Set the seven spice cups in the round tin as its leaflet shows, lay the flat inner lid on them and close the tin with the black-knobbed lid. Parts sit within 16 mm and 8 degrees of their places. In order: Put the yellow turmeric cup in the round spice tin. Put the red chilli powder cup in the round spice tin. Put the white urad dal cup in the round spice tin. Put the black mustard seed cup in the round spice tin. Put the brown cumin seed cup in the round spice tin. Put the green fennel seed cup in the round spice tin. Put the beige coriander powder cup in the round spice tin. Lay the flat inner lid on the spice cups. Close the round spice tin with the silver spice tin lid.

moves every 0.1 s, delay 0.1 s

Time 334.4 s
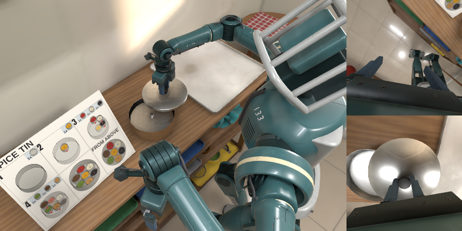C552 R493726454501600500546499589031e558672490 L497674313501600500535499594110e541630253

R493502487
R497502495
hold
hold
hold
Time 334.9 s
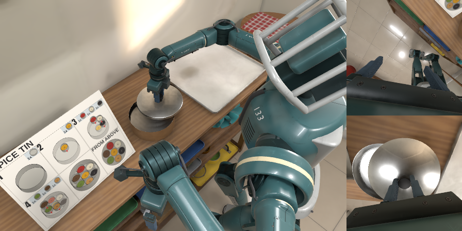C552 R489727447500600500542500591031e553673486 L497674313501600500535499594110e541630253

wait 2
R496500493498500500500
R492501486497500501500
R489503482497500502500
R488503481497500503500
R489504482497500502500
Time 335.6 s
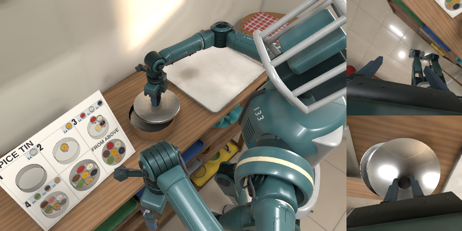C552 R485728441498600496542504591031e551674483 L497674313501600500535499594110e541630253

R491505485
R493504488
R495502491500500501500
R496500493
R497500494
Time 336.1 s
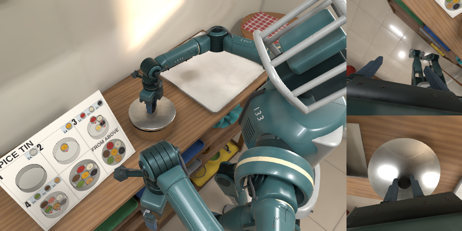C552 R481730434496600494542507591031e546675479 L497674313501600500535499594110e541630253

R498500497
R499501499
R500503499501500499500
R500505499503500498500
R500506499504500498500
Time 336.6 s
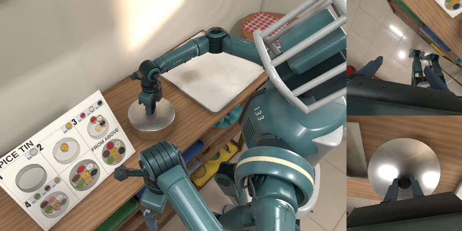C552 R480732433498600496542504591031e545676477 L497674313501600500535499594110e541630253

R500505500503500498500
R500504500
hold
hold
R500503500499500500529
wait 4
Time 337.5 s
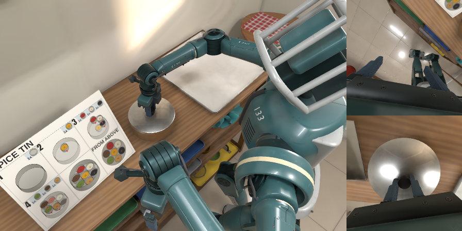C552 R480733433500600501542499591031e543676474 L497674313501600500535499594110e541630253

hold
hold
hold
hold
hold
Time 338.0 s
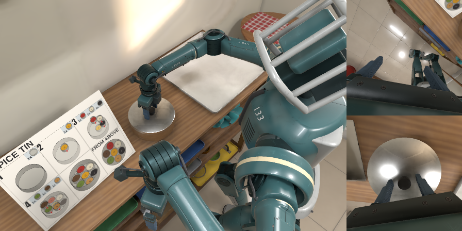C552 R480734433500600500542500591060e543676475 L497674313501600500535499594110e541630253

R500497500
R500493500
R501484500
R503475500
R512469499
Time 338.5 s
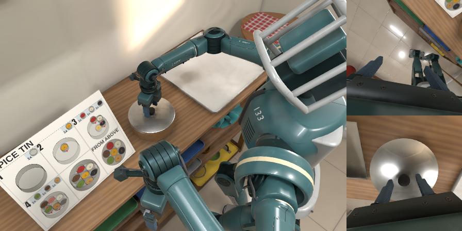C552 R481729433500600500542500591060e543674475 L497674313501600500535499594110e541630253

R526468498
R538473498
R545480497
R545487497
R539491497
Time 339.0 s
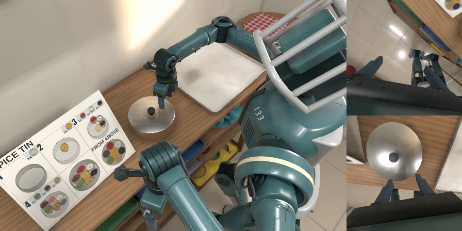C552 R498715432499600500542500591060e550668484 L497674313501600500535499594110e541630253

R530494498
R520497499
R511499499
R504500499
R501500500
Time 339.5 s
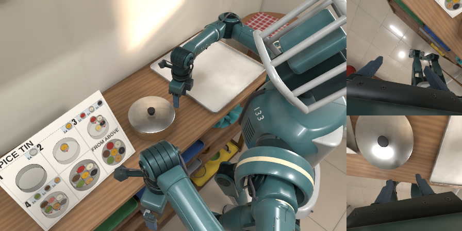C552 R510712432499600500542500591060e557668490 L497674313501600500535499594110e541630253

hold
hold
hold
hold
hold
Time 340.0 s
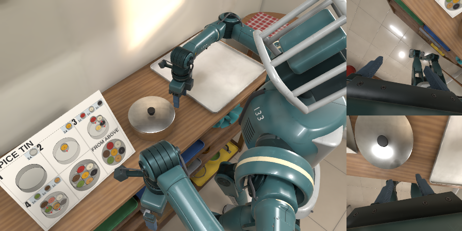C552 R510712432500600500542500591060e557668490 L497674313501600500535499594110e541630253

hold
hold
hold
hold
hold
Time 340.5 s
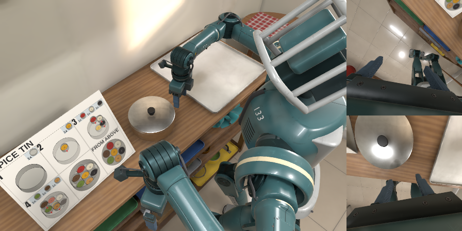C552 R510712432500600500542500591060e557668490 L497674313501600500535499594110e541630253

done
